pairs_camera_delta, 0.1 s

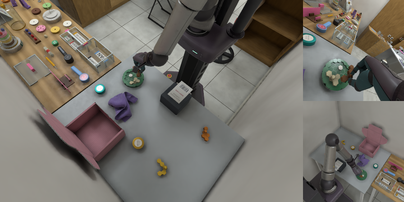R -66 -172 912, -7 41 91, -62 -73 29, 3, tips 16 33 124, 16 57 125, 7 45 63, -10 43 56, -22 41 51. Base. Camera 823, 4 -43 -90

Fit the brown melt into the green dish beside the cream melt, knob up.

position x=+0 y=+1 z=+2 rotation rx=+0.0 ry=+0.0 rz=-0.1 grip=-3 thumb thumb_x=+1 thumb_y=+13 thumb_z=-4 index index_x=+2 index_y=-13 index_z=-5 middle middle_x=+0 middle_y=+0 middle_z=+0 ring ring_x=+0 ring_y=+0 ring_z=+0 little little_x=+1 little_y=-1 little_z=+1
